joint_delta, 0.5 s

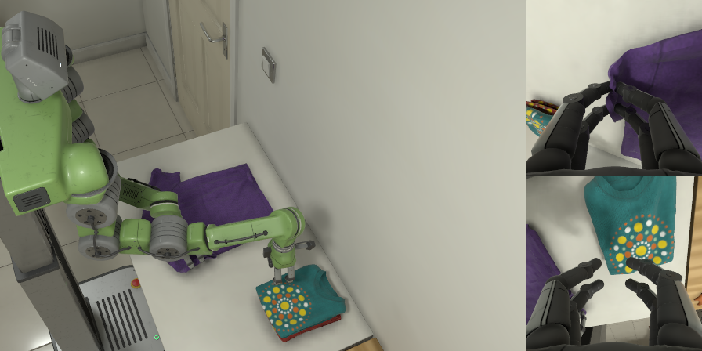R joints 22 -5 76 38 127 139 -153, 504 -373 171, 0 0 -100, -22 -98 0, 34, tips 18 -25 147, 18 25 146, -18 25 147, -18 -24 146. L joints -60 3 0 108 143 108 117, 313 -182 56, 21 -30 -93, 0 95 -31, 0, tips 19 7 147, 18 -9 148, -18 -7 148, -18 7 147. Torso joints 744. Base. Camera 62 -1042 1658, 29 53 -79, 90 -43 5

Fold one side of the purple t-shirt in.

R386545406522538445590500t500500501i500501501m500500500r500500501 L510431501567544402552499t500470480i500543468m500543467r500459469 T502 B500500500
